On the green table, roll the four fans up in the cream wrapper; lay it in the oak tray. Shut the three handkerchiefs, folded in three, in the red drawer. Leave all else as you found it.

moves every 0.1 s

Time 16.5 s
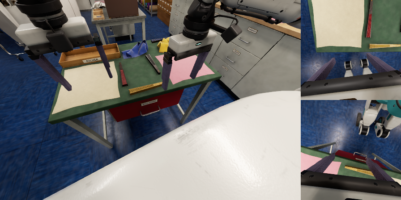C555 R531577322500600500411500454128e605523313 L449568313500600500589500546128e404514254 E473554

R500483500e500483500 L500483500e500482500
R500483500e500483500 L500483500e500483500
R500483500e500483500 L500483500e500483500
R500482500e500483500 L500482500e500483500
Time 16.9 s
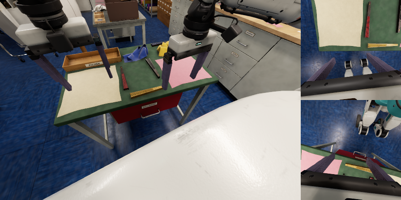C555 R531577322500600500411500454128e604523313 L449568313500600500589500546128e404514254 E473554

R500484500e500483500 L500483500e500483500
R500484500e500483500 L500484500e500483500
R500484500e500483500 L500484500e500483500
R500483500e500483500 L500482500e500483500
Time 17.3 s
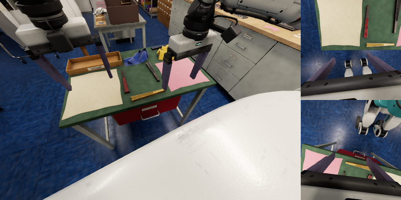C555 R531577322500600500411500454128e604523313 L449568313500600500589500546128e404514254 E473554

R500483500e500483500 L500483500e500483500
R500484500e500483500 L500484500e500484500
R500487500e501485500 L500487500e499485501
R500492500e501488500 L500492500e498488501
